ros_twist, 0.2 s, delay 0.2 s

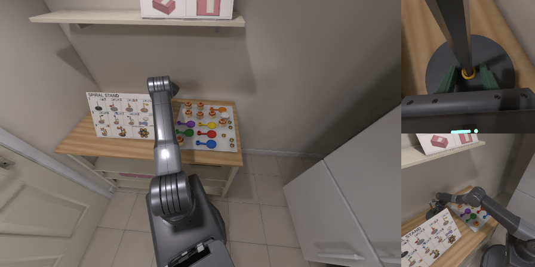R 868 -97 882, 47 47 -74, 71 -71 0, 43. Base. Head -24 50. Camera -96 -32 1578, 58 -26 -77, -41 -91 0

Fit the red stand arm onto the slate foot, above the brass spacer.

twist: {linear: {x: -0.061, y: -0.060, z: 0.038}, angular: {x: -0.01, y: -0.03, z: 0.09}}
gripper: {position: 0.043}
cmd_vel: {linear: {x: 0.000, y: 0.000}, angular: {z: 0.00}}
head: {pan: 0.00, tilt: 0.00}
